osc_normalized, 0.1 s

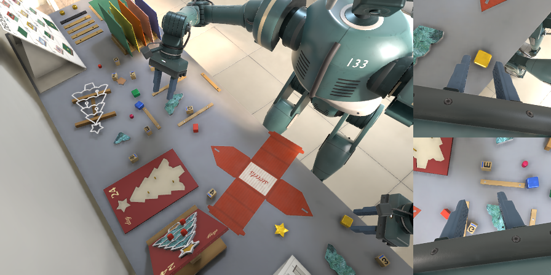R 418 -366 130, 51 8 -85, 14 -99 0, 46. L 338 291 48, 18 -47 -87, -94 -34 -1, 36. Base. Camera 713 161 816, -33 -38 -86, -69 73 -6

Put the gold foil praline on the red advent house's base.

[-0.003, -0.123, -0.043, -0.007, 0.005, -0.024, 0.16, 0.006, -0.023, -0.046, -0.004, 0.004, -0.003, 0.40, 0.000, 0.000, 0.000]
